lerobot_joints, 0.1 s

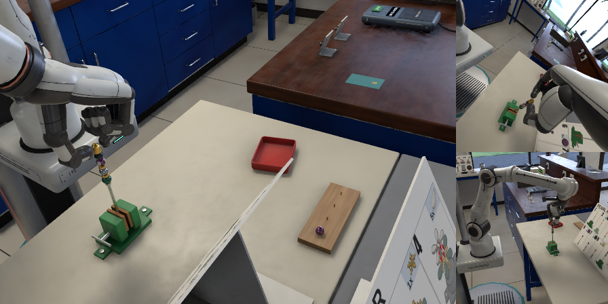R joints 32 16 84 -12 124 -166, 503 -155 189, -1 0 -100, -1 100 0, 7, tips 24 46 154, 26 85 157, 9 64 90, -14 61 80, -31 59 72. Torso joints 409. Camera 992 -451 579, -49 62 -61, 82 57 -8
{"j1.pos": 31.7, "j2.pos": 16.4, "j3.pos": 84.1, "j4.pos": -12.5, "j5.pos": 124.3, "j6.pos": -165.6, "grip.pos": 5, "thumb_x.pos": 24.3, "thumb_y.pos": 45.7, "thumb_z.pos": 154.5, "index_x.pos": 25.6, "index_y.pos": 84.9, "index_z.pos": 157.3, "middle_x.pos": 9.4, "middle_y.pos": 63.8, "middle_z.pos": 89.6, "ring_x.pos": -14.0, "ring_y.pos": 60.8, "ring_z.pos": 79.7, "little_x.pos": -31.1, "little_y.pos": 59.2, "little_z.pos": 72.3, "t1.pos": 408.8}

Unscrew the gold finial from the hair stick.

{"j1.pos": 31.7, "j2.pos": 16.4, "j3.pos": 84.1, "j4.pos": -12.5, "j5.pos": 124.3, "j6.pos": -165.7, "grip.pos": 6, "thumb_x.pos": 24.4, "thumb_y.pos": 46.1, "thumb_z.pos": 154.3, "index_x.pos": 24.7, "index_y.pos": 86.9, "index_z.pos": 156.9, "middle_x.pos": 8.9, "middle_y.pos": 63.0, "middle_z.pos": 98.2, "ring_x.pos": -14.0, "ring_y.pos": 58.1, "ring_z.pos": 87.5, "little_x.pos": -30.5, "little_y.pos": 56.4, "little_z.pos": 78.7, "t1.pos": 408.8}
